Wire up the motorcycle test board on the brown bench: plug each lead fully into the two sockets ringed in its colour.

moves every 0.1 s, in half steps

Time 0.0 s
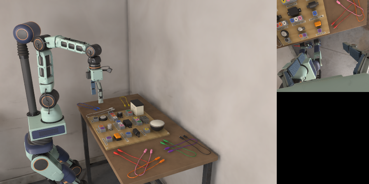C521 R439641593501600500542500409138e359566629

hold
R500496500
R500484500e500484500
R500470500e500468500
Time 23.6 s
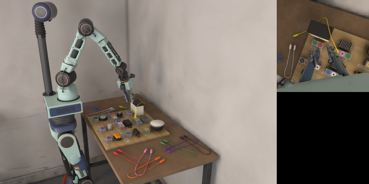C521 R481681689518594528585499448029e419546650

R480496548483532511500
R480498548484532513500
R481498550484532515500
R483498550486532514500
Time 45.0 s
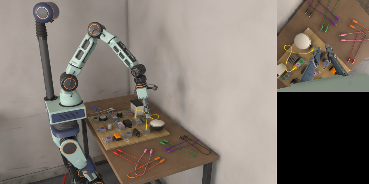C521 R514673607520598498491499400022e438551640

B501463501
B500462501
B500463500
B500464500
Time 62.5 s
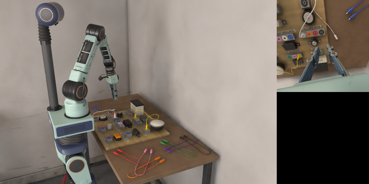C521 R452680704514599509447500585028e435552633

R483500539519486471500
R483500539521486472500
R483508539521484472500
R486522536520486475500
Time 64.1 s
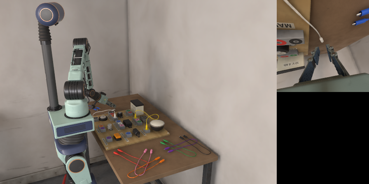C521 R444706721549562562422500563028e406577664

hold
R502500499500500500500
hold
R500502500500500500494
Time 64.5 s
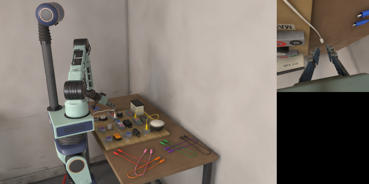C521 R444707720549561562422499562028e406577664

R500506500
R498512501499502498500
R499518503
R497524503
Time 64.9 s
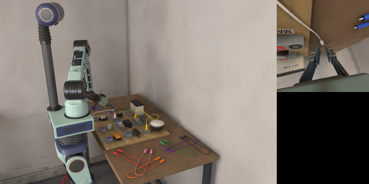C521 R444710721550561562422500563022e405580666

R498526501498500501500
R498520501
R500514500
R500508500
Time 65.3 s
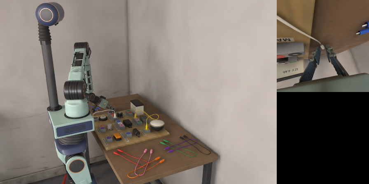C521 R444714721550562561422500563022e405583668

R500504500
hold
hold
R500502500500500500478
hold
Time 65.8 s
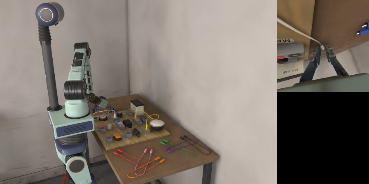C521 R443714721550561562422500563015e406584668

hold
hold
hold
hold
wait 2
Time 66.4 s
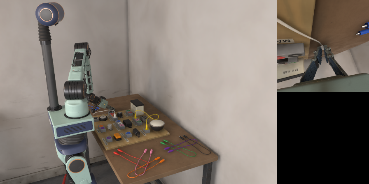C521 R444714721550561562422500563010e406584669

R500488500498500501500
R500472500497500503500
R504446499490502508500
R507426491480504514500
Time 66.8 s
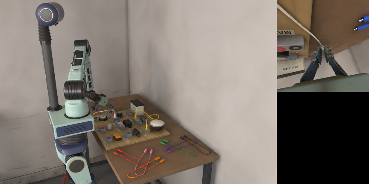C521 R444708721548565559422500563010e407576664

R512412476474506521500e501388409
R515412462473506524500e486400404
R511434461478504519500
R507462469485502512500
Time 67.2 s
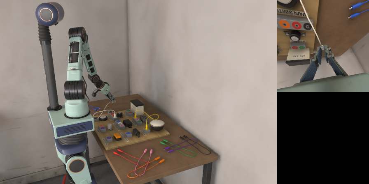C521 R447691714538581544425500566012e405556646

R509478473488502509500
R511480472488502509500
R510476475490502508500
R513472472488502509500
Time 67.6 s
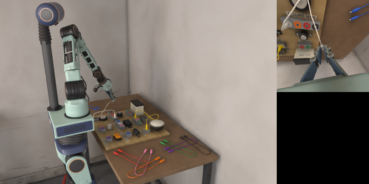C521 R448686708532587537425499566011e393554641

R519468450481504516500
R528470429475506523500
R533484419471506524500
R533496419469506525500
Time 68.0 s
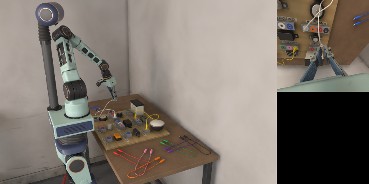C521 R453680695519596522427499568010e384557641

R531502419470506527500
R530504417470506527500
R531502419472506526500
R529502420472506528500
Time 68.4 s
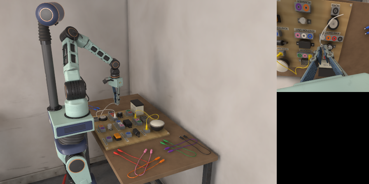C521 R459680677500600500430500571010e394559647

R528504423472506528500
R529510424472506528500e564542548
R524520435474506527500
R519534445472504528500
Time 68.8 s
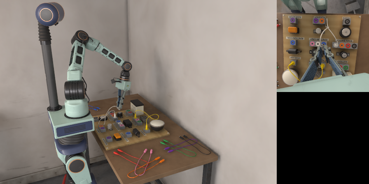C521 R465682661478596480433500574010e409567657

R516550459473504530500
R511558474477504528500
R508556486480506525500
R505544496483504517500
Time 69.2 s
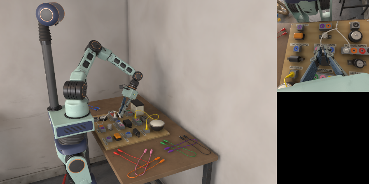C521 R468694655458583464435500576010e426586668

R502530499491502510500
R500516500498502505500
hold
R500502500500500500500
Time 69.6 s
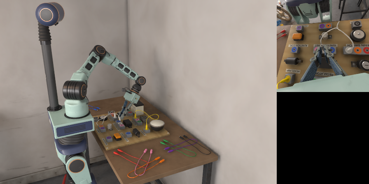C521 R468698654453579461436500577010e431592669

hold
hold
R500486500
R500470500501498497500
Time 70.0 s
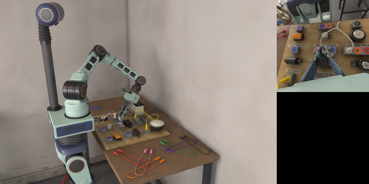C521 R468697654453579461436500577010e430591669

R498450505506494493500
R497436514511488489500
R495438532513484484500e442440478
R494452550515484483500e439452481
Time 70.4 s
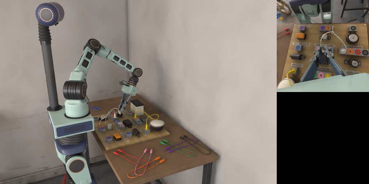C521 R467685658463586464431500572010e421579665

R493474569518482485500
R495488581518482485500
R495496586518484485500
R492498591519484484500
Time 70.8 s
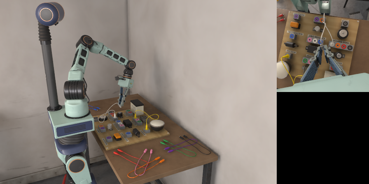C521 R466681675478593472422501562010e411574663

R491498587522484485500
R494498588523482487500
R494498588523482487500
R493498586523484487500
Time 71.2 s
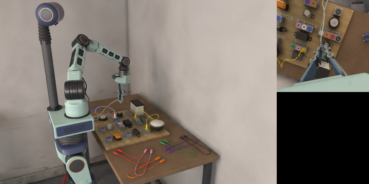C521 R464681694491598485414500551010e405573661

R493498586524484489500e478500498
R493500586524482489500
R495510586524482489500
R495522586524484491500
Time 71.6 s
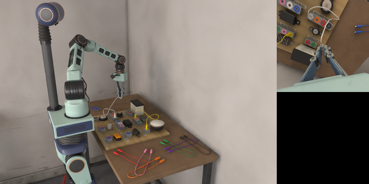C521 R463681713501600501408500540010e402573662

R494540584524484491500
R496558583525482492500
R495570575525482492500
R497578563528484494500
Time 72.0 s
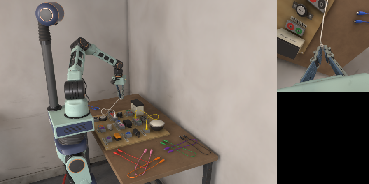C521 R462692731505598519404500528010e403579666

R497578546528484494500
R499574530526484494500
R501558514525484497500
R501546502521486498500
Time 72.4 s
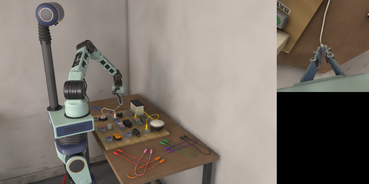C521 R461708739506592538401500516010e414582667

R501530497513492499500
R500518496506496498511
R499510496502498499500
R501504497
